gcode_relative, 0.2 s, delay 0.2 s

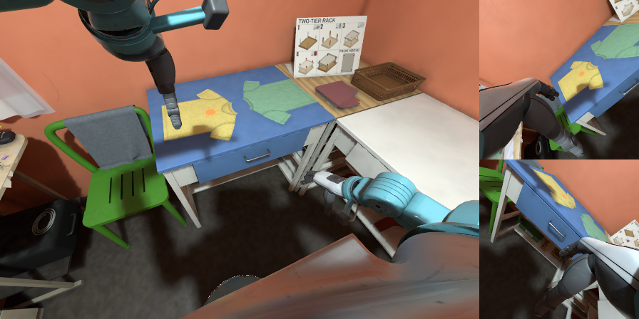R 292 -349 808, 0 0 -100, 100 0 0, 96, tips 15 -12 123, 21 106 124, 4 106 125. L 458 -16 1134, 0 0 -100, -100 0 0, 96, tips 15 12 123, 21 -106 124, 4 -106 125. Base. Head -22 52. Camera 152 -28 1320, 57 -23 -79, -38 -93 0

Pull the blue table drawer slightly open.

T1 G91 G1 X18.6 Y4.5 Z-7.5 A0.1 B-5.7 C0.0 S96.0
T1 M100 (thumb) 0.0 3.0 1.0
T1 M100 (index) 0.0 -2.5 1.0
T1 M100 (middle) 0.0 -2.0 0.0
